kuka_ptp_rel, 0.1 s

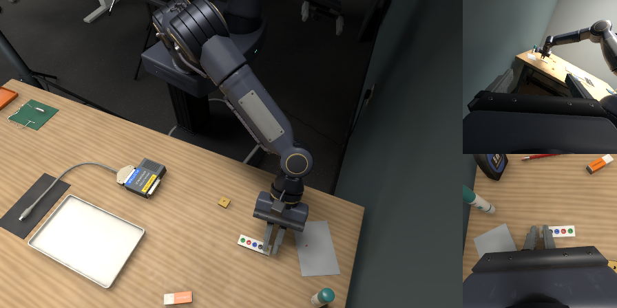R joints 25 54 5 66 104 -49 97, 603 -540 34, 17 -59 -79, -96 -28 0, 13. L joints 21 27 -3 133 86 69 31, 393 98 198, 43 -90 -7, -84 -42 33, 110. Torso joints 471. Camera 650 -744 695, -34 45 -82, 82 58 -2

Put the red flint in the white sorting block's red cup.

R: PTP_REL {A1 -1.91, A2 3.34, A3 0.26, A4 -5.72, A5 1.73, A6 -4.51, A7 0.75}
